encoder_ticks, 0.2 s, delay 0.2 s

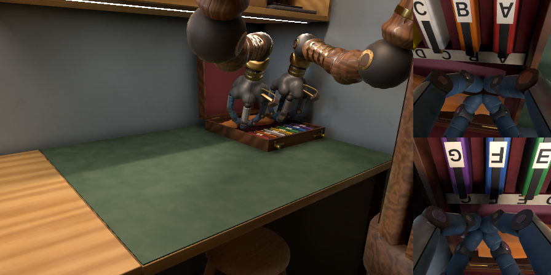R joints -12 17 32 85 -1 -82 -75, 736 -358 52, 33 2 -94, 54 82 21, 6, tips 0 -14 176, 9 0 174, 1 12 175, -11 1 175. L joints -12 31 -41 68 8 -74 15, 711 -179 52, 35 -11 -93, -74 57 -35, 7, tips 0 15 176, 13 2 176, -1 -12 175, -12 -1 175. Torso joints 528. Base. Camera -223 471 324, 85 -46 -28, -47 -88 3
1907,2246,2414,3021,2031,1112,1194,6,0,-14,176,9,0,174,1,12,175,-11,1,175,1908,2403,1585,2819,2137,1207,2214,7,0,15,176,13,2,176,-1,-12,175,-12,-1,175,528,0,0,2048

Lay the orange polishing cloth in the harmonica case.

1908,2250,2414,3016,2029,1107,1194,5,0,-15,176,13,0,175,0,13,175,-13,0,175,1906,2407,1588,2815,2146,1207,2211,5,0,16,176,13,0,175,0,-13,175,-13,0,175,528,0,0,2048
